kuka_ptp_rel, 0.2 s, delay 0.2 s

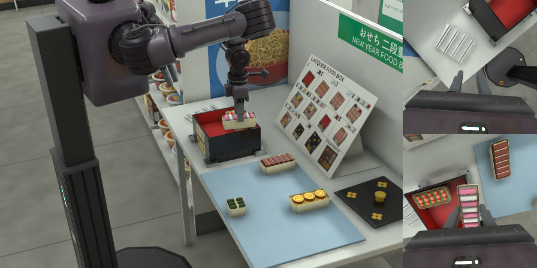R joints 103 24 -120 104 -63 6 10, 442 -89 171, 0 0 -100, -37 -93 0, 46. L joints 90 89 -107 127 -58 -4 -111, 374 290 177, 19 -27 -95, -82 -57 0, 31. Torso joints 784. Base. Camera -360 -1399 980, 39 78 -50, 88 -48 -6

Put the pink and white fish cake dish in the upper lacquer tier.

R: PTP_REL {A1 -0.92, A2 -2.22, A3 -0.40, A4 -2.52, A5 0.60, A6 0.47, A7 -2.97}
R: GRIP(44.3)
L: PTP_REL {A1 0.00, A2 -0.02, A3 0.00, A4 0.04, A5 -0.01, A6 -0.04, A7 0.05}
